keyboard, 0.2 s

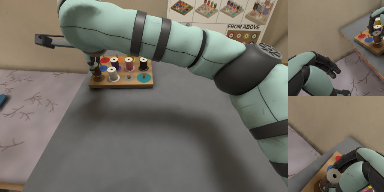R -169 238 303, -29 96 -1, -10 -2 99, 24, tips 13 20 104, 18 56 105, 3 57 105. L -365 173 173, 33 95 0, 3 -1 -100, 36, tips 13 -15 104, 18 -64 105, 3 -64 105. Base. Head 0 28. Camera 314, 0 80 60, 100 0 0

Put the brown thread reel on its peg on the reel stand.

R> f4 x15
